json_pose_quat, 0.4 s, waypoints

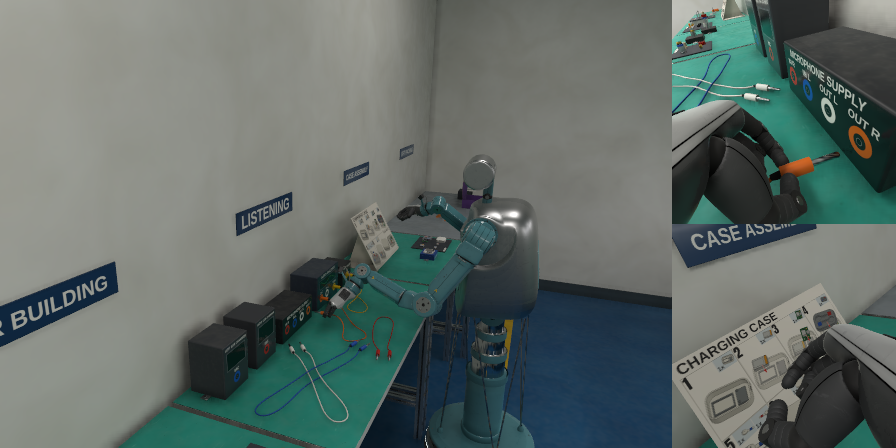R 521 -382 1086, 73 42 -55, 50 -87 0, 7, tips 18 31 106, 18 63 108, 6 44 74. L 600 341 855, 52 0 -85, 1 -100 0, 2, tips 18 -34 107, 19 -57 108, 7 -45 62. Base. Camera -97 1973 1710, 36 -89 -26, -93 -38 1
{"right": {"position": [0.521, -0.382, 1.086], "rotation": [0.124, -0.849, -0.227, -0.460], "gripper": 0.007, "thumb": [0.018, 0.031, 0.106], "index": [0.018, 0.063, 0.108], "middle": [0.006, 0.044, 0.074]}, "left": {"position": [0.600, 0.341, 0.855], "rotation": [0.000, -0.962, -0.003, -0.272], "gripper": 0.002, "thumb": [0.018, -0.034, 0.107], "index": [0.019, -0.057, 0.108], "middle": [0.007, -0.045, 0.062]}, "base": [0.000, 0.000, 0.000]}

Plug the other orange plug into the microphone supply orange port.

{"right": {"gripper": 0.008, "thumb": [0.018, 0.031, 0.107], "middle": [0.005, 0.044, 0.074]}, "left": {"position": [0.604, 0.341, 0.855], "rotation": [0.002, -0.961, -0.006, -0.276], "gripper": 0.000, "thumb": [0.019, -0.040, 0.104], "index": [0.020, -0.051, 0.105], "middle": [0.007, -0.045, 0.063]}}
